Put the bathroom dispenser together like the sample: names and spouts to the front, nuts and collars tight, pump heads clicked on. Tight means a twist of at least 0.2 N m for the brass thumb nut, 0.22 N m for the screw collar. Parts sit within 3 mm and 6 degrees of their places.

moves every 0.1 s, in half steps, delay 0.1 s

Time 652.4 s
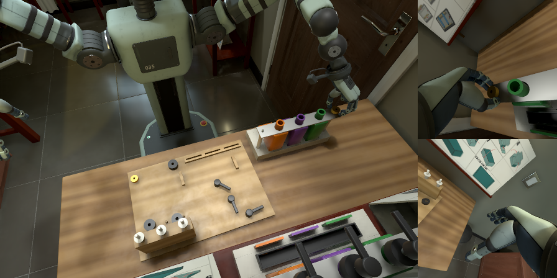C558 R397595317500600500498500400081t513490603i518589604m503590605r489590602e365562395 L601645369500600501413500549025t513479604i520442605m505442605r492466556e561580444

L497500498498434499500t500497500i500505500m500505500
L498500499498522499500t500499500i500501500m501500500r500500499
L500498507499588502500t500495499i499502499m500502499r500500498
L501496510499612502500t500494499i499502499m500503499r500500497
L499498504500616500500t499493498i499503499m500504498
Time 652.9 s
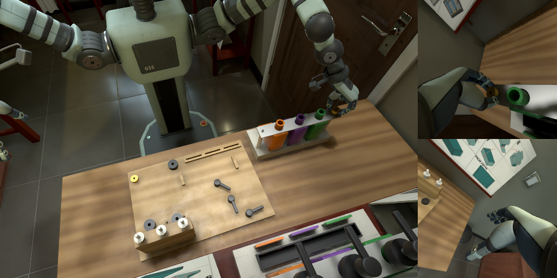C558 R397595316500600500498500400081t513490603i518589604m503590605r489590602e365562395 L600645369500600501418500558021t514477604i520445605m505444605r492466554e561580444

L498500499500616500500t500493498i499506498r500500498
L498498499500616500500i499507498m500504498r500500498
L498498499500616500500t500492498m500503499r500500498
L499498502498616499500t500491498m500503499r500500498
L499498502497616501500r500500498
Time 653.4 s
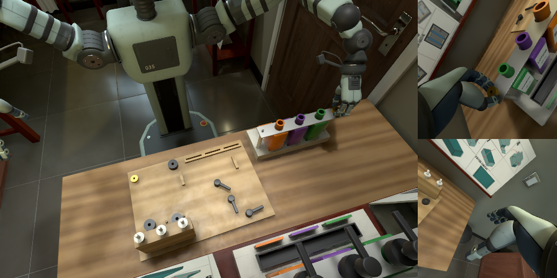C558 R398595317500600500498500400081t513490603i518589604m503590605r489590602e365562395 L601645369501600501519499598019t513477604i520445605m505446604r492466551e566587449

L499498502499614502500t500495499i500503499m500501499r500500499
L500498500500614500500t500501500i500501500m500501500r500500501
L499498502500592500500i499500500m500499500
L496498502500548500500t499501500i499500500
L497498505t499501500m500498500
